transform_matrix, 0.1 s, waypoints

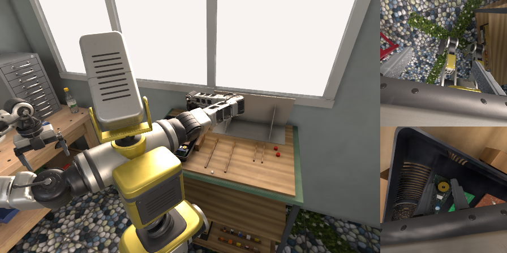R 363 -485 53, 0 -1 -100, -94 34 0, 27. L 290 230 278, 0 0 -100, 0 -100 0, 110. Base. Camera -480 136 768, 68 -48 -56, -60 -80 -5
right matrix: -0.336 -0.942 -0.001 0.363 -0.942 0.336 -0.005 -0.485 0.005 -0.001 -1.000 0.053; gripper: 0.027
left matrix: 1.000 0.001 0.003 0.290 0.001 -1.000 0.000 0.230 0.003 0.000 -1.000 0.278; gripper: 0.110
base: 0.000 0.000 0.000

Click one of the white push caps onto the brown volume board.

right matrix: -0.332 -0.943 0.000 0.367 -0.943 0.332 -0.005 -0.486 0.005 -0.001 -1.000 0.099
left matrix: 1.000 -0.006 0.009 0.289 -0.006 -1.000 0.002 0.230 0.009 -0.002 -1.000 0.279
base: 0.000 0.000 0.001
